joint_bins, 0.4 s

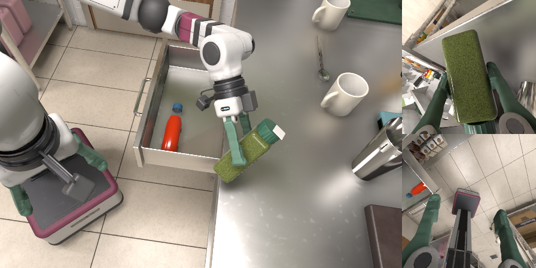R joints 104 -4 15 -157 110 -150, 517 79 1132, 0 0 -100, 0 -100 0, 100. L joints 31 54 67 -111 60 17, 604 396 1007, 73 -19 -65, -26 81 -53, 63. Torso joints 768. Camera 746 117 1553, -36 36 -86, 61 79 8

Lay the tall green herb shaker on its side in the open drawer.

128 128 127 128 127 128 255 108 141 152 138 137 196 136 128
